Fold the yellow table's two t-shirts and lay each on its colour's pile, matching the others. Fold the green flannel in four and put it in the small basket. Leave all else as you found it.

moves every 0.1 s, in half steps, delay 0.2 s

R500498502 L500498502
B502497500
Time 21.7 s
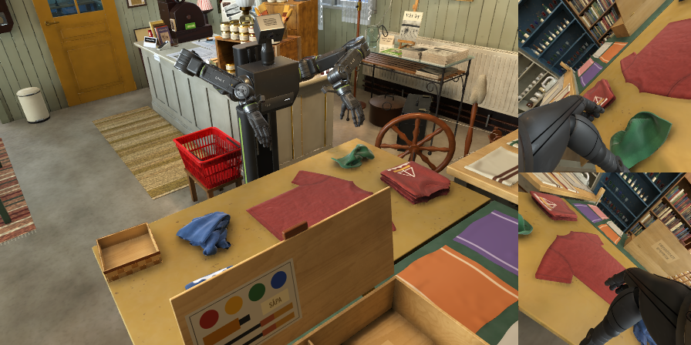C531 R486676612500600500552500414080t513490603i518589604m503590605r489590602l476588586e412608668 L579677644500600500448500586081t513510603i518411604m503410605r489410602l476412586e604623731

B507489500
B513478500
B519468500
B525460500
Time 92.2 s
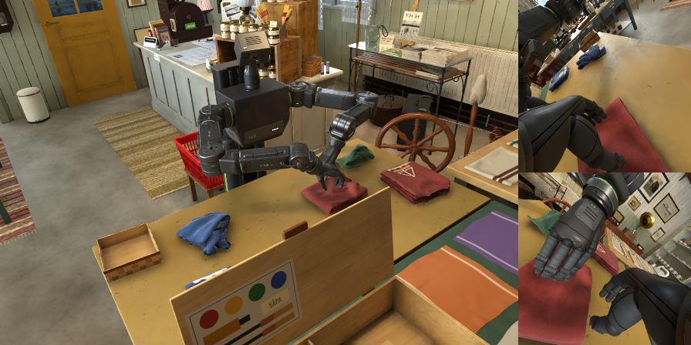C531 R544695548515599504595485526031t513517604i518561605m503562605r490561602l477563592e444660548 L545701579508599506580490559060t512497604i517425606m503424605r489424602l477423591e598662652

R433470464500516504500 L485498483498502502500e493498482
R429470464500516506500 L485500483
R429470462500516506500 L487500484498502502500
R427468462500518504500 L485500483
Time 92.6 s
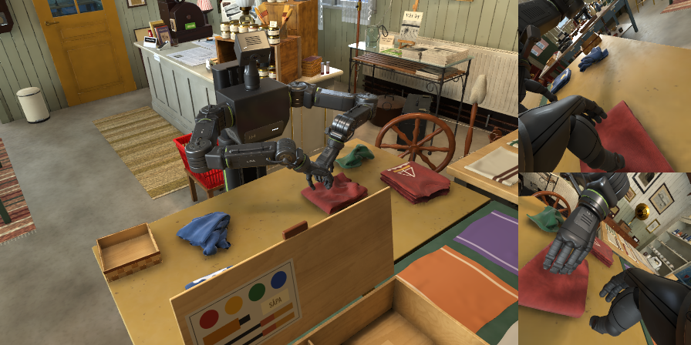C531 R533690541513599503598487517031t513517604i518561605m503562605r490561602l477563592e434656547 L543701576507600505581491558060t512497604i517425606m503424605r489424602l477423591e597663650

R425470461500518504500 L485500481498502504500
R423470461500518504500 L485498481
R421472463500516506500 L485498481
R419474463500516506500 L487498484498500502500
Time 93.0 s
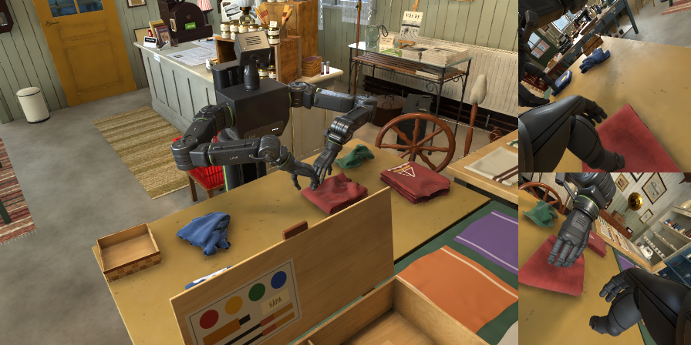C531 R520685534510599501599490507031t513517604i518561605m503562605r490561602l477563592e422653548 L540701572505600504582493557060t512497604i517425606m503424605r489424602l477423591e595663647

R419476463502516506500e447484516 L487500484
R421478463502516504500 L487500484498502502500
R423478465500516504500 L487498482498502502500
R423480467500516504500 L485498483498502504500
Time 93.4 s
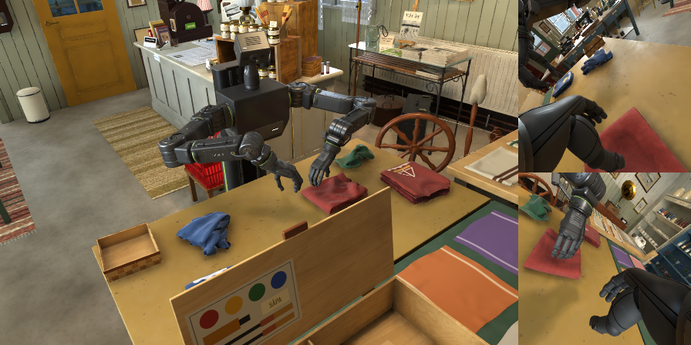C531 R505680527507600501600493496031t513517604i518561605m503562605r490561602l477563592e412651551 L538701569504600503582495557060t512497604i517425606m503424605r489424602l477423591e593664643

R425482469500516506500 L487498484
R427484472500516506500 L486498486498502502500
R429486472500514504500 L488498486496502502500
R431488474500514504500 L490500486
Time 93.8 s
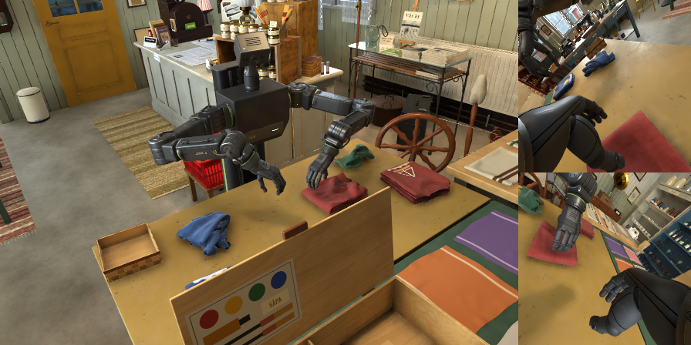C531 R493677522505600501599495488031t513517604i518561605m503562605r490561602l477563592e402650555 L536701566503600503583496556060t512497604i517425606m503424605r489424602l477423591e592665640

R433490476500512504500 L490500486498500502500e492496488
R435492478500512504500 L490498486498500502500
R437494478500512504500 L490498488
R439494480500512504500 L490500490
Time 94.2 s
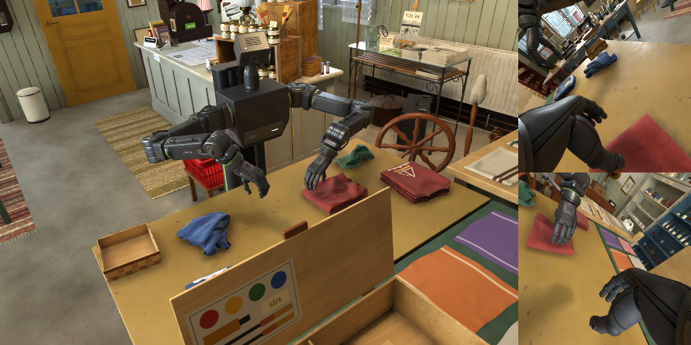C531 R479675516503600500598497478031t513517604i518561605m503562605r490561602l477563592e395650559 L533701562501600501583498556060t512497604i517425606m503424605r489424602l477423591e590665637

R441494480500510504500 L490500490498502502500
R443496482500510504500 L492498490
R447498484500510504500 L492498490
R464498491
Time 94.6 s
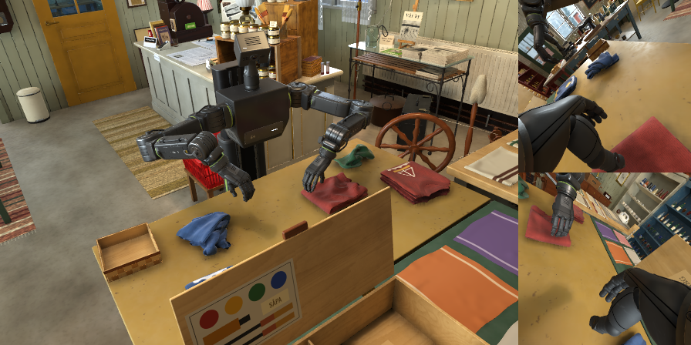C531 R467674512501600500596499471031t513517604i518561605m503562605r490561602l477563592e390651562 L532701560501600500583499555060t512497604i517425606m503424605r489424602l477423591e588664635

hold
hold
R500498502
hold
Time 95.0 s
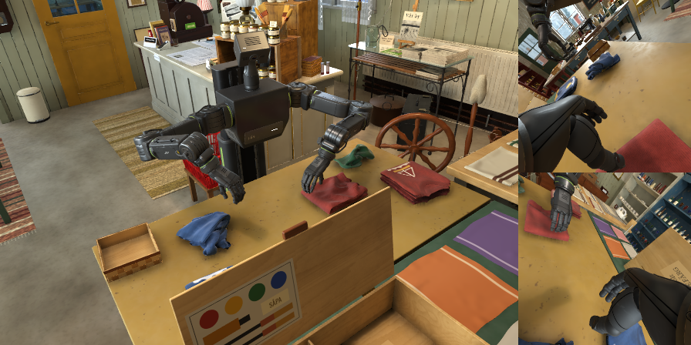C531 R461674510500600500595500468031t513517604i518561605m503562605r490561602l477563592e387651564 L531701558500600500584500555060t512497604i517425606m503424605r489424602l477423591e587665634

hold
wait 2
R504498504 L502500504
hold
hold
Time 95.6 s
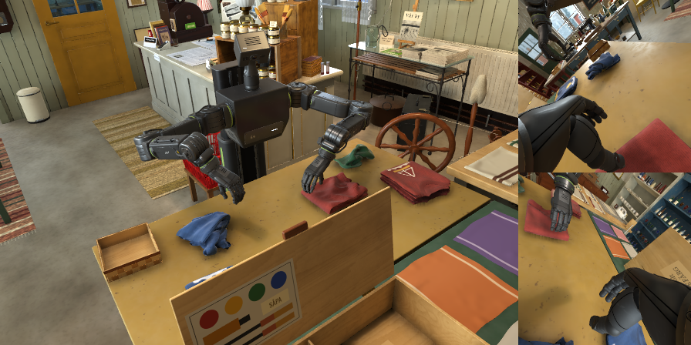C531 R461674510500600500595501468031t513517604i518561605m503562605r490561602l477563592e387651564 L531701558500600500584500555060t512497604i517425606m503424605r489424602l477423591e587665634

hold
R500498502
hold
L502502502
L502510502
L502518502
L502524502
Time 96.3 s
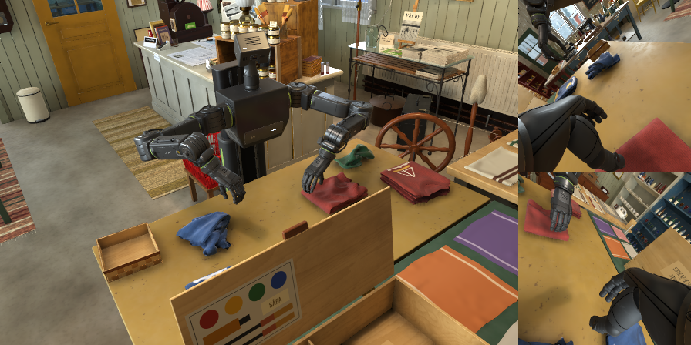C531 R461674510500600500595501468031t513517604i518561605m503562605r490561602l477563592e387651564 L531701559500600500584500555060t512497604i517425606m503424605r489424602l477423591e588665634

L502526502
L502530502
L502534502
L500536500
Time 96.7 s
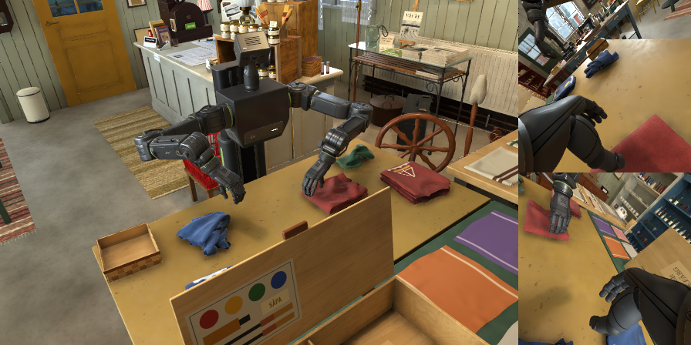C531 R462674510500600500595501468031t513517604i518561605m503562605r490561602l477563592e387651564 L531705558500600500584500555060t512497604i517425606m503424605r489424602l477423591e587667634

L500534500
L500534502
L502532502
L502530502
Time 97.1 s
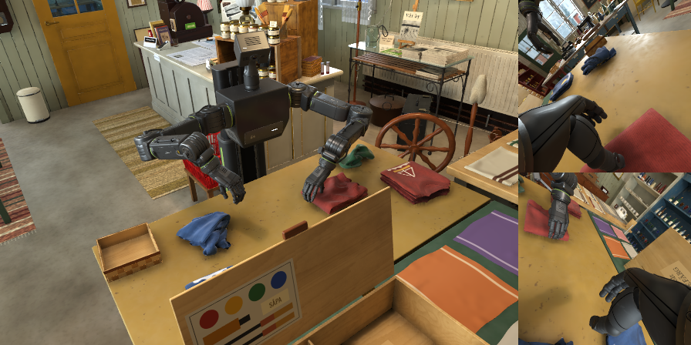C531 R462674510500600500595501468031t513517604i518561605m503562605r490561602l477563592e387651564 L531711558500600500584500555060t512497604i517425606m503424605r489424602l477423591e587670634

L502528502
L502524502
L502518502
hold
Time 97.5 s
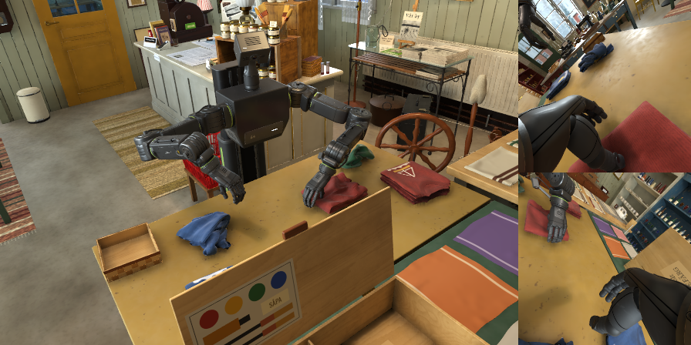C531 R462674510500600500595501468031t513517604i518561605m503562605r490561602l477563592e387651564 L531717558500600500584500555060t512497604i517425606m503424605r489424602l477423591e586673635

L502508502
hold
hold
L504508504t500493501i500504500m500505500r500505500l500507501
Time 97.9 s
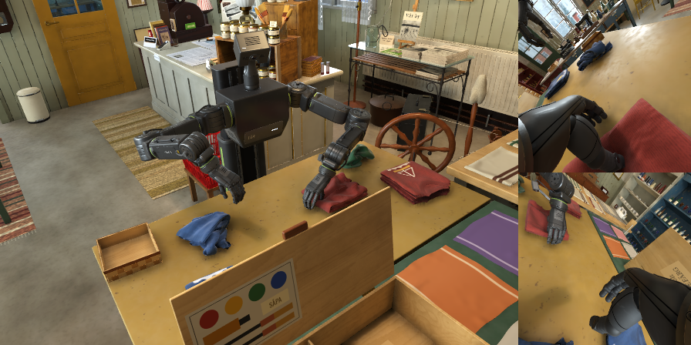C531 R461674510500600500595500468031t513517604i518561605m503562605r490561602l477563592e387651564 L531718558501600500584499555060t512497604i517425606m503424605r489424602l477423591e586674634

L506508506
L506508506t500494500i500504500m500505500r500505500l500505500
L508508506i500504500m500505500r500505500l500504500
L508508506t500495500i500504500m500505500r500505500l500504500
L508508508t500495501i500504500m500505500r500505500l500505500
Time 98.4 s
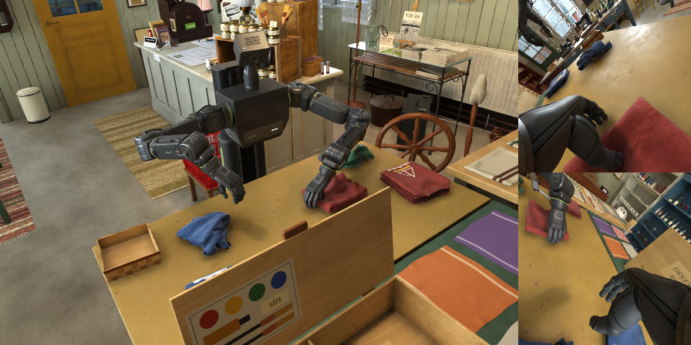C531 R461674510500600500595500468031t513517604i518561605m503562605r490561602l477563592e388651564 L532718558501600500583499555053t513494605i517429606m503429606r490429602l477430592e586674635

L508508508t499494501i500505500m500506500r500505500l500504500
L508508508i500505500m500505500r500505500l500504500
L508508506t500496500i500506500m500506500r500505500l500504500
L508508506t500496500i500506500m500506500r500505500l500504500
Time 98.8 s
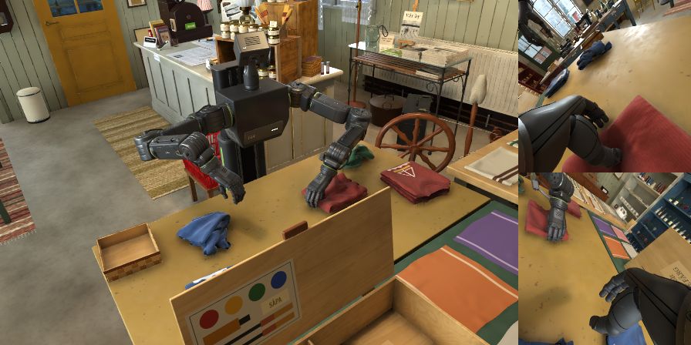C531 R461674510500600500595500468031t513517604i518561605m503562605r490561602l477563592e388651564 L533718559501600500583499555044t513490605i517433606m503434606r490435602l477435592e587674636

L508508506t500496500i500506500m500506500r500505500l500505500e504500506
L508508508t500495500i500506500m500506500r500505500l500505500
L508508508t500495500i500506500m500506500r500505500l500505500
L508508506t500496500i500506500m500506500r500505500l500505500
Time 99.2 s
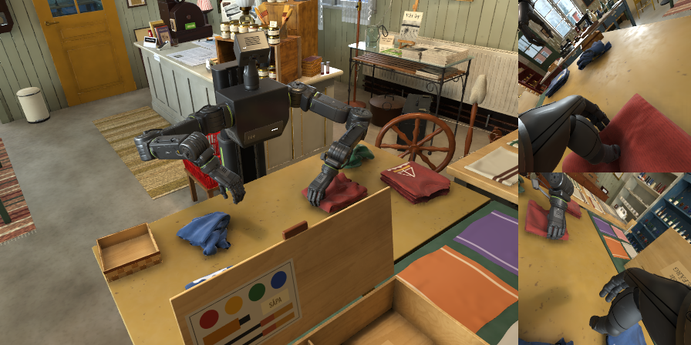C531 R461674510500600500595500468031t513517604i518561605m503562605r490561602l477563592e388651564 L534718560501600500583499555030t513485605i517442606m503443606r490442602l477441592e588674637

L506508506t500496500i500507499m500506499r500505500l500506500
L506508506t500496500i500507499m500507499r500505500l500506500
L508508508t500496500i500506499m500506499r500505500l500506500
L508508508t500496500i500505500m500506500r500505500l500506500
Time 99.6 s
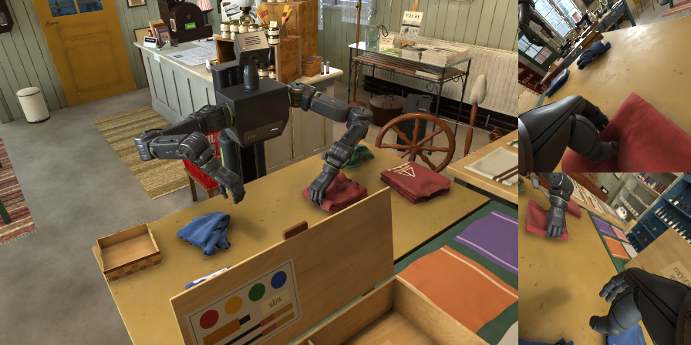C531 R461674510500600500595500468031t513517604i518561605m503562605r490561602l477563592e388651564 L535718560501600500584499555018t513480604i517448606m503449606r490448602l477447592e588673638

L508508508t500496500i500505500m500506499r500505500l500506500
L508508506t500496501i500506500m500506500r500505500l500506500
L508508506i500507499m500506500r500506500l501505500
L508510508t500496500i500507498m500506499r500506500
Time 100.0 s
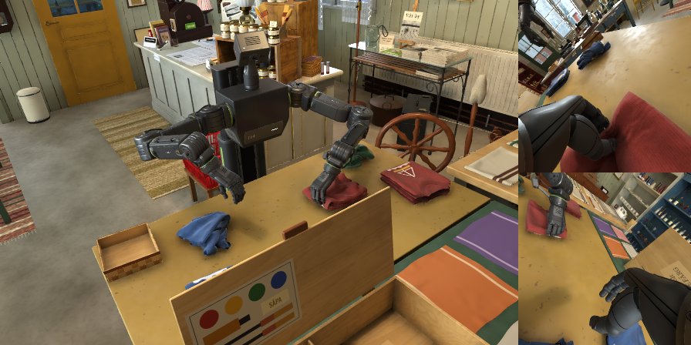C531 R461674510500600500595500468031t513517604i518561605m503562605r490561602l477563592e388651564 L536718561501600500584499555008t513475604i517453606m503456606r489454602l476455592e589673639

R502498502 Lt500494500i500507498
L506510506t500492498m501505497
Lt502476491i498515494m502510495
Lt505463480i497523488m502514492
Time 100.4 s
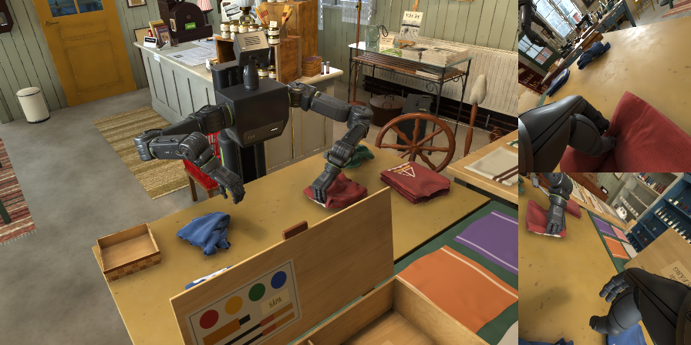C531 R461674510500600500595500468031t513517604i518561605m503562605r490561602l477563592e388651564 L537718562500600500584500555003t513473605i518456606m503458607r489460603l477460592e589673640

Lt506460475i496525486m500516491
hold
hold
Lt505460475i496526485
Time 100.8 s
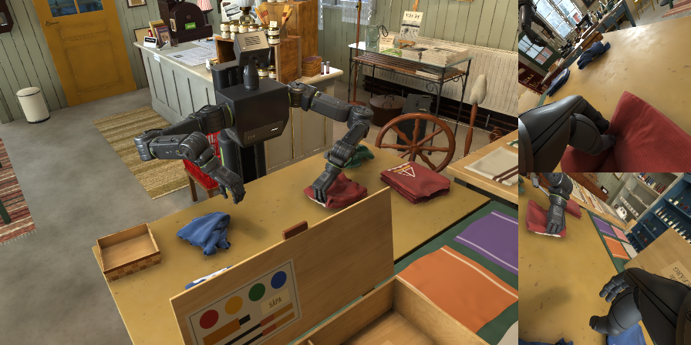C531 R461674510500600500595500468031t513517604i518561605m503562605r490561602l477563592e388651564 L538718562500600500584500555000t513471604i518457606m504459607r489460603l477460592e590673640

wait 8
L502498504
L502488504
L504478504
L504468504
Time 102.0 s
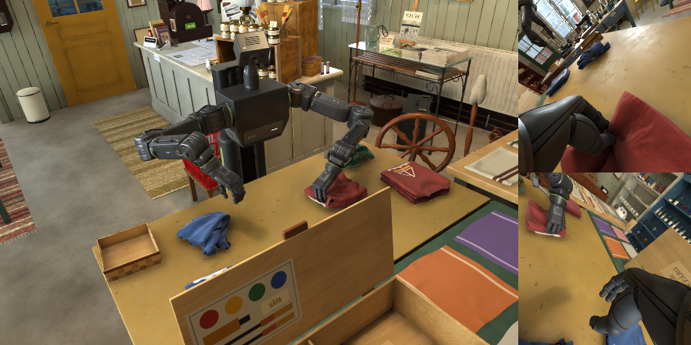C531 R461674510500600500595500468031t513517604i518561605m503562605r490561602l477563592e388651564 L538718562500600500584500555000t514470604i518457606m503459607r489461603l477460592e590673640

L504462506
L504458506
L506456506
L508454506
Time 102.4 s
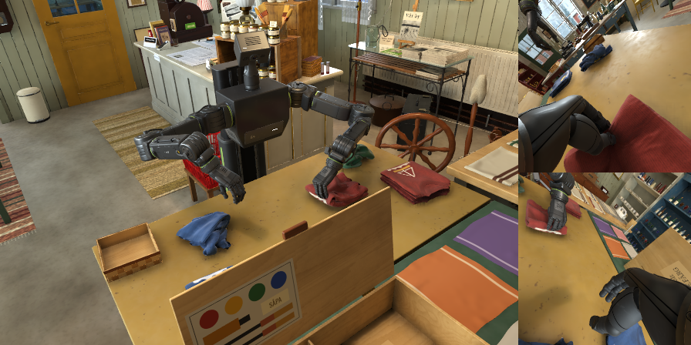C531 R462674510500600500595501468031t513517604i518561605m503562605r490561602l477563592e387651564 L538713562500600500584500555000t513470604i518457606m503460607r489461603l477460592e590671640

L512454508
L512456510e508476506
L512460510e508480508
L512464510e506478504
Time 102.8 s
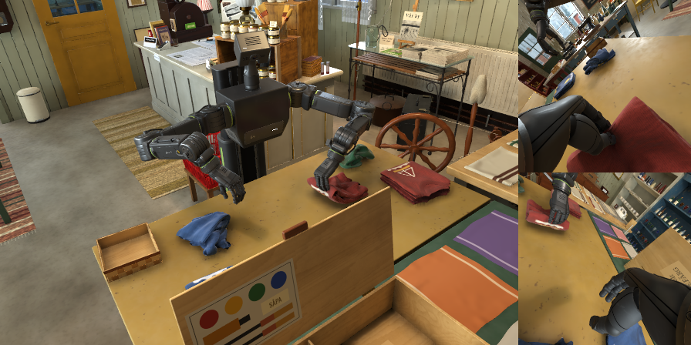C531 R462674510500600500595501468031t513517604i518561605m503562605r490561602l477563592e387651564 L540705563500600500584500555000t513470604i518457606m503460607r489461603l477460592e591668641

L512468508
L512472508
L508482506
hold
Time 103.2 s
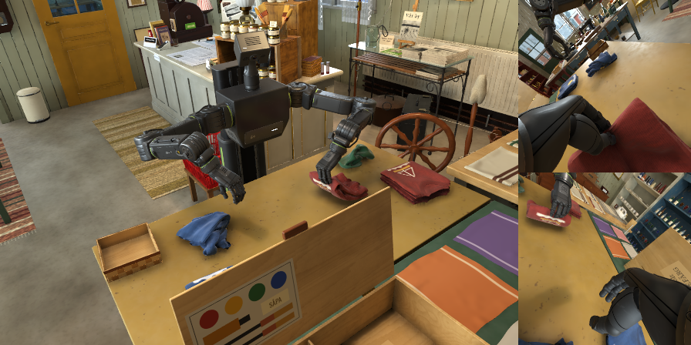C531 R462674510500600500595501468031t513517604i518561605m503562605r490561602l477563592e387651564 L542698564500600500584500555000t513470604i518457606m503460607r489461603l477460592e593664642

hold
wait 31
L502496504
L506484506
L510472508
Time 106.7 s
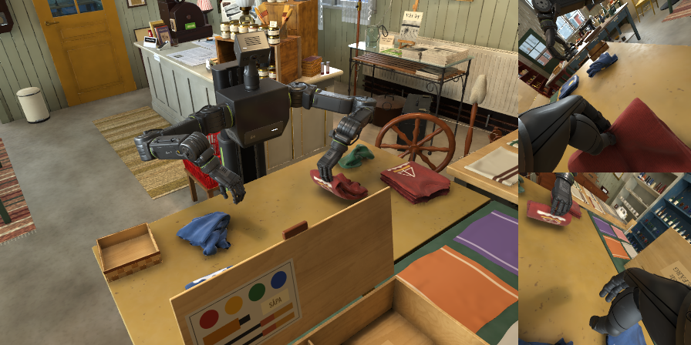C531 R462674510500600500595501468031t513517604i518561605m503562605r490561602l477563592e387651564 L542697565500600500584500555000t514470604i518457606m503460607r489461603l477460592e593663642

L514464510
L516462513
L518460513
L518460513
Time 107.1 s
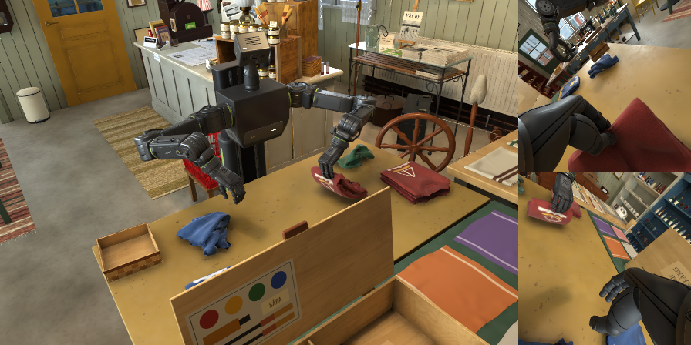C531 R462674510500600500595501468031t513517604i518561605m503562605r490561602l477563592e387651564 L544693566500600500584500555000t514470604i518457606m503460607r489461603l477460592e594662643

L518458513e506470508
Re500496500 L518458515e510466512
Re502498498 L518458515e506464514
L520458515500500502500e506466514
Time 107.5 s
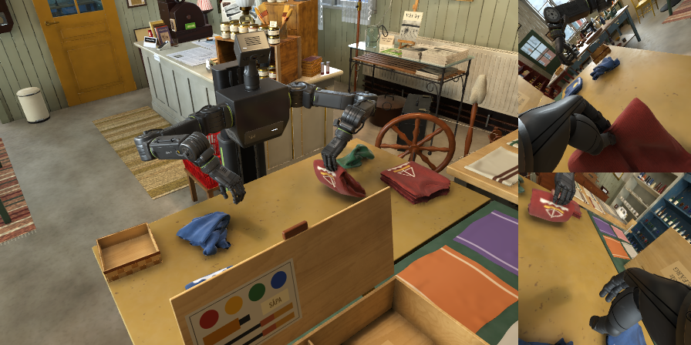C531 R462674510500600500595501468031t513517604i518561605m503562605r490561602l477563592e387651564 L547686567500600500584500555000t514470604i518457606m503460607r489461603l477460592e595658645

L522456515500498502500e505466516
L524452515498496504500e507470522
L525450517496494506500e507476522
L525448517496494506500e507480524
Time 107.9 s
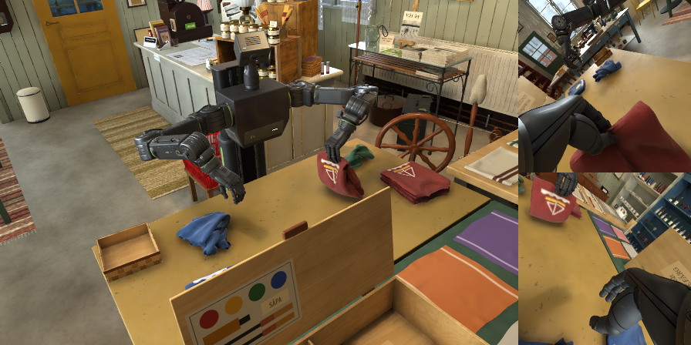C531 R462674510500600500595501468031t513517604i518561605m503562605r490561602l477563592e387651564 L550679569499600500583501555000t514469604i518457606m503460607r489461603l477460592e596652648

L529448517496494506500e507480526
L529448517496494506500e505470526
L531452517496494508500
L529456517494492508500
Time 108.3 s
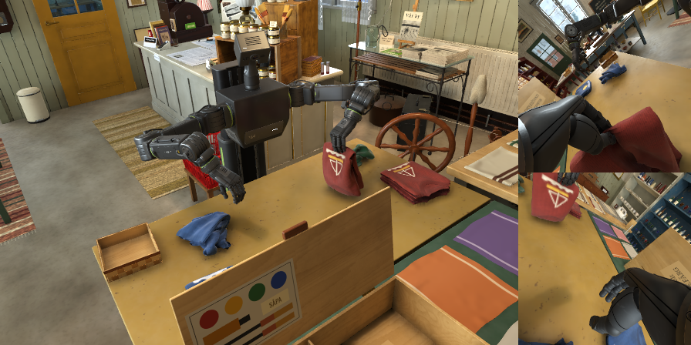C531 R462674510500600500595501468031t513517604i518561605m503562605r490561602l477563592e387651564 L555670572496600497581505558000t514469604i518457606m503460607r489461603l477460592e598647653

L531462517494488506500
L534466515494482504500
L534468513496476504500
L534470511496474504500
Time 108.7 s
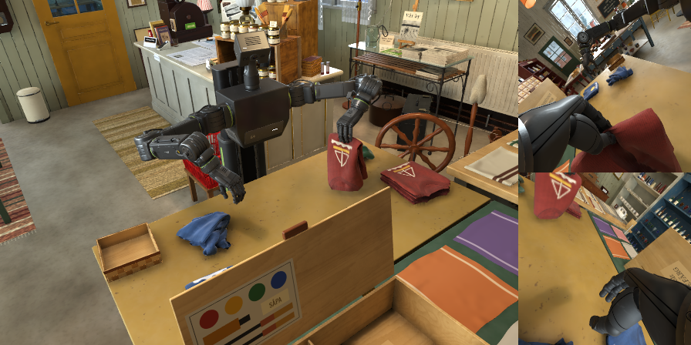C531 R462674510500600500595501468031t513517604i518561605m503562605r490561602l477563592e387651564 L560662574492599494578510562000t514469604i518457606m503459607r489461603l477460592e599644658

L536472509496474502500
L538472509494474502500
L538474505494474502500
L540474505494472504500
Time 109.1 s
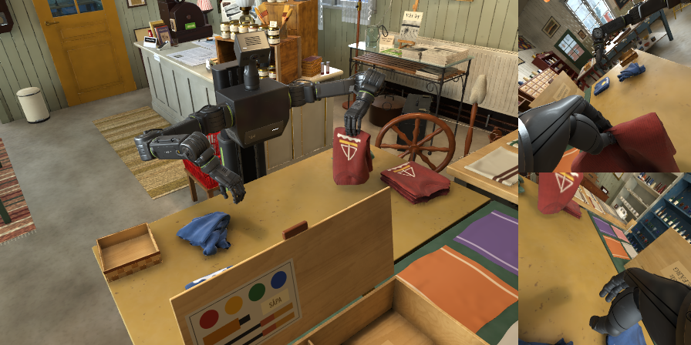C531 R462674510500600500595501468031t513517604i518561605m503562605r490561602l477563592e387651564 L567657576491599490567514573000t514469604i518457606m503459607r489461603l477460592e600643664

L540476503494472504500
L542478501494472504500e501490522
L544480499494472504500
L544482499494472504500
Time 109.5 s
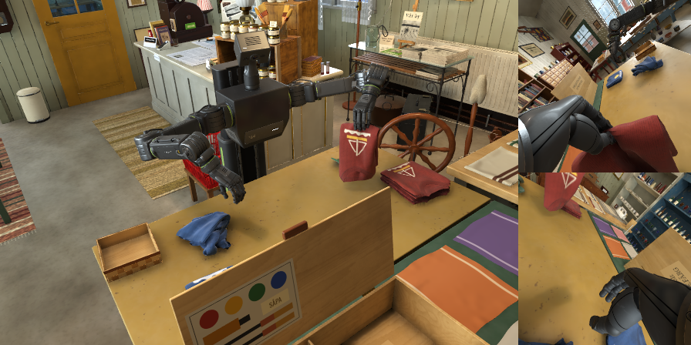C531 R462674510500600500595501468031t513517604i518561605m503562605r490561602l477563592e387651564 L573653576491599485556517581000t514469604i518457606m503459607r489461603l477460592e601642668

L546486500494472502500
L546488500496474502500
L548492500496474502500
L548496502494472502500
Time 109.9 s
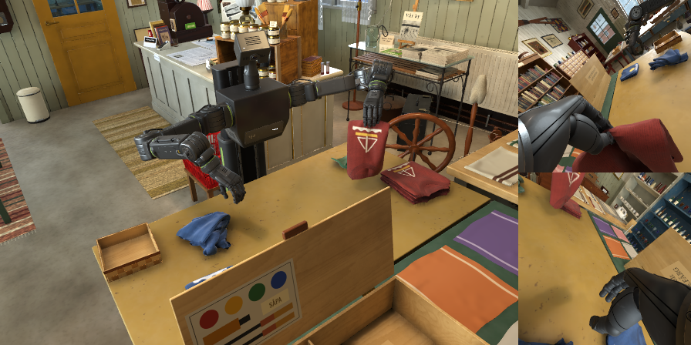C531 R462674510499600500595501468031t513517604i518561605m503562605r490561602l477563592e387651564 L582649575492598480538522590000t513469604i518457606m503459607r489461603l477460592e601641672

L548498502494472502500
L548498500496474500500
L550498500496474500500
L552498498496474498500
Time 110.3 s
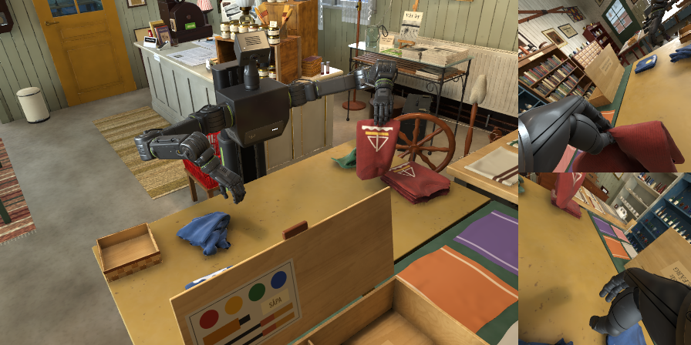C531 R462674510499600500595501468031t513517604i518561605m503562605r490561602l477563592e387651564 L591648575494597476522525594000t513468604i519457606m503459607r489461603l477460592e601642675

L552498496496474498500
L552498496496476500500
L550500496496476500500
L550500496496476500500
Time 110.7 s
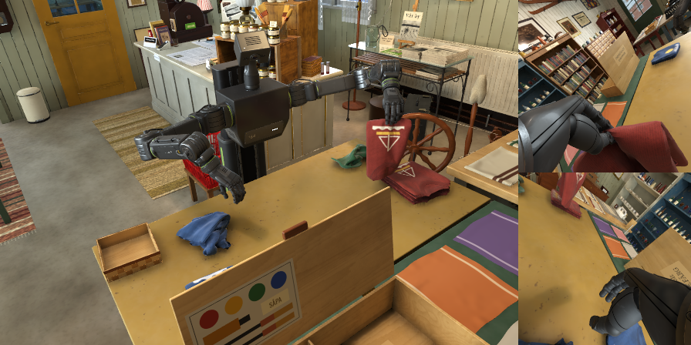C531 R462674510499600500595501468031t513517604i518561605m503562605r490561602l477563592e387651564 L600648574499596473507527596000t513468604i519457606m503459607r489461603l477460592e601642676

L550500494496476498500
L550498494498478498500
L550498494498478498500
L548498494496480498500
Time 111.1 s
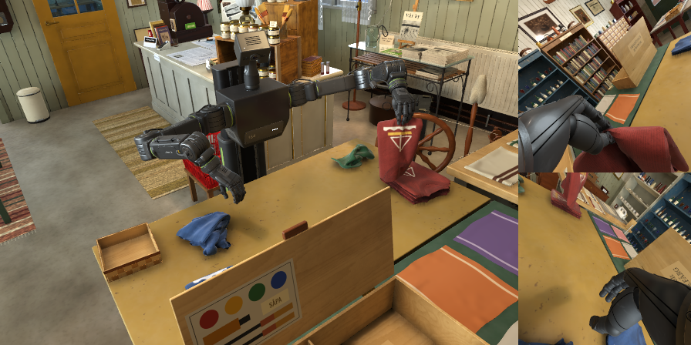C531 R462674510499600500595501468031t513517604i518561605m503562605r490561602l477563592e387651564 L610648572502596471493529595000t513468604i519457606m503459607r489461603l477460592e601642676

L548498494496480500500
L544498493496482500500
L530498495498486500500
L514498498
